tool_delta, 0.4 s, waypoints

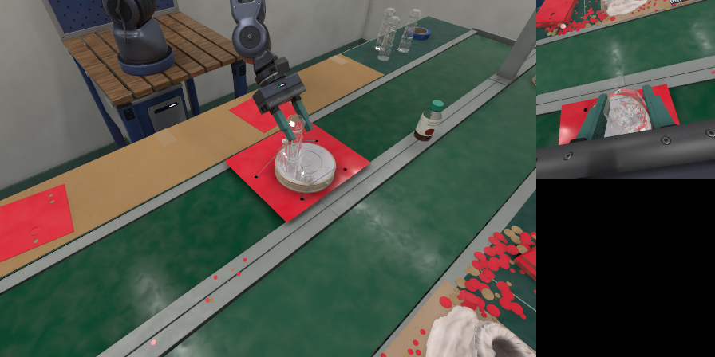R 71 439 552, 48 66 -57, -77 1 -64, 45. Camera 1388, 0 74 68, 100 0 0

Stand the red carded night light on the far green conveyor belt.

R492500507500500500487
